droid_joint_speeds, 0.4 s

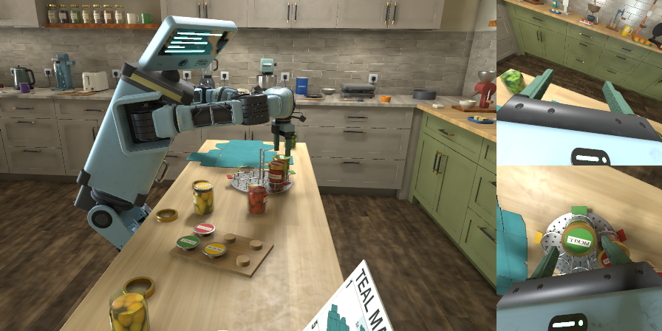R joints 124 7 -97 72 98 -87 46, 554 4 139, 1 0 -100, 32 -95 0, 81. L joints 110 65 -85 129 15 -66 -99, 594 280 250, 96 1 -27, 1 -100 0, 94. Torso joints 407. Base. Camera 238 -1381 553, 12 94 -32, 99 -12 1

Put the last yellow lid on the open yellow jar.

[0.12, -0.02, 0.08, -0.09, 0.10, -0.15, -0.05, 0.26, 0.00, 0.00, 0.00, 0.00, 0.00, 0.00, 0.00, 0.14, 0.001, 0.000, 0.000, 0.000]
